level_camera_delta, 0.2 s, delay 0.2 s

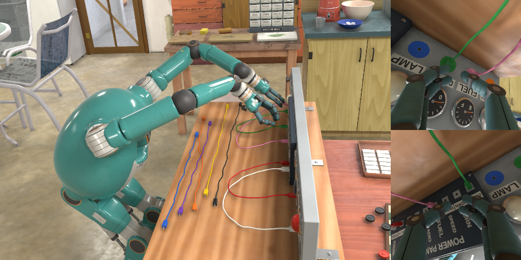R 264 797 1520, 70 69 -19, 51 -30 80, 16, tips 0 -17 144, 12 19 147, -12 12 145. L 323 807 1713, 72 70 -5, -21 29 93, 17, tips 0 18 145, 12 -19 147, -12 -14 145. Base. Camera 1717, -4 47 88, 100 8 0

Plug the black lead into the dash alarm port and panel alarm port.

R436488424500534501504t500498501i500499500m500505501 L459489534501467500502t500501500i500501500m500496501
